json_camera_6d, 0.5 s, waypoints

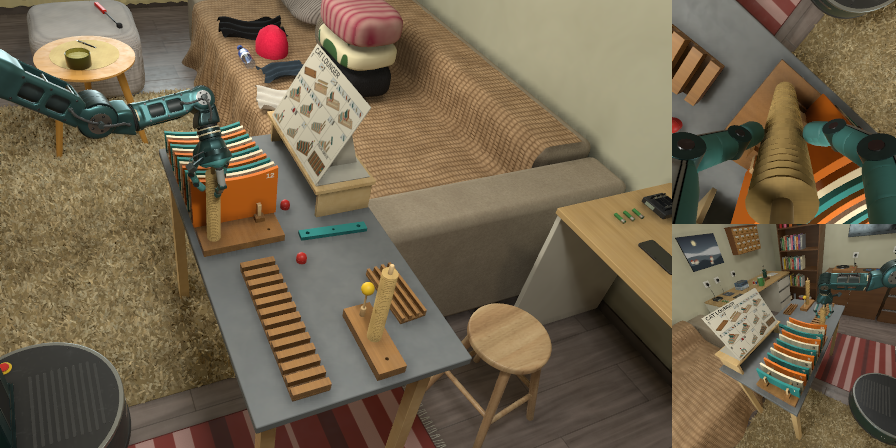R -337 -102 1607, -12 74 66, -56 -61 57, 38, tips 0 -28 152, 24 14 153, -24 14 153. Base. Camera 2014, 11 -74 -66
{"arm": {"position": [-0.337, -0.102, 1.607], "rotation": [-0.821, 0.299, -0.485, -0.556, -0.607, 0.568], "gripper": 0.038, "thumb": [0.000, -0.028, 0.152], "index": [0.024, 0.014, 0.153], "middle": [-0.024, 0.014, 0.153]}, "base": [0.000, 0.000, 0.000]}

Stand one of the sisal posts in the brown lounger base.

{"arm": {"position": [-0.338, -0.102, 1.607], "rotation": [0.075, 0.673, -0.735, -0.990, -0.040, -0.138], "gripper": 0.034, "thumb": [0.000, -0.026, 0.152], "index": [0.022, 0.012, 0.153], "middle": [-0.022, 0.012, 0.153]}, "base": [0.000, 0.000, 0.000]}
